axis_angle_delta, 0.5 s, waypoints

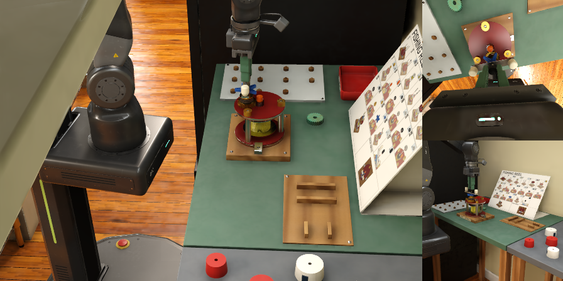R 393 65 188, 0 -1 -100, 4 -100 1, 18. Base. Camera 729 -1367 1041, -24 78 -58, 96 26 -4

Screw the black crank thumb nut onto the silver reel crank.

position: 0.1 0.0 -1.0; rotation: 0.21 -0.98 -0.02 0.7; gripper: 0.0
base: 0.0 0.0 0.0
